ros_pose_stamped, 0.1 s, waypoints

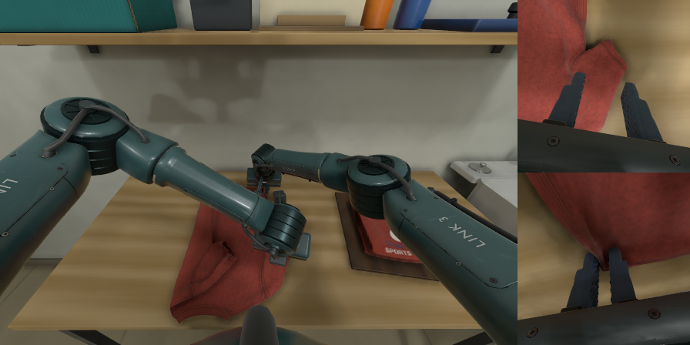R 653 -16 817, 35 0 -94, 3 100 1, 12. L 384 -54 869, 38 -8 -92, -24 -97 -1, 40. Base. Head 0 38. Camera 115 0 1320, 79 0 -61, 0 -100 0
right_pose: {position: {x: 0.6525, y: -0.0164, z: 0.8171}, orientation: {x: 0.016, y: 0.984, z: 0.003, w: 0.178}}
right_gripper: {position: 0.0125}
left_pose: {position: {x: 0.3841, y: -0.0536, z: 0.8689}, orientation: {x: 0.973, y: -0.119, z: 0.196, w: 0.017}}
left_gripper: {position: 0.0398}
base: {forward: 0.0000, left: 0.0000, turn_left: 0.000}
head: {pan: 0.002, tilt: 0.662}

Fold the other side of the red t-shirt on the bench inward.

right_pose: {position: {x: 0.6527, y: -0.0162, z: 0.8131}, orientation: {x: 0.014, y: 0.984, z: -0.001, w: 0.175}}
right_gripper: {position: 0.0122}
left_pose: {position: {x: 0.3851, y: -0.0526, z: 0.8676}, orientation: {x: 0.973, y: -0.119, z: 0.195, w: 0.017}}
